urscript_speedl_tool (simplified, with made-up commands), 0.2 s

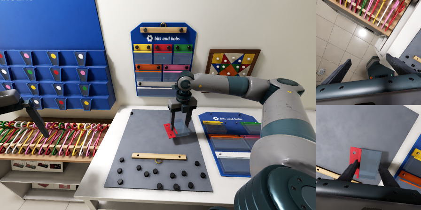R 115 464 503, -1 100 0, 97 1 23, 72. L -446 324 273, 0 100 0, 82 0 57, 128. Base. Head -35 33. Camera 1342, 0 55 84, 100 0 0

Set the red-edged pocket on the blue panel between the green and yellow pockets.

right: speedl(in_tool([0.017, 0.253, 0.000, 0.04, 0.01, 1.46]), a=5)
right: rq_move(117)
left: speedl(in_tool([0.000, 0.000, 0.000, 0.00, 0.00, 0.00]), a=5)
left: rq_move(0)
set_base([0.000, 0.000, 0.00])
set_head([0.00, 0.00])
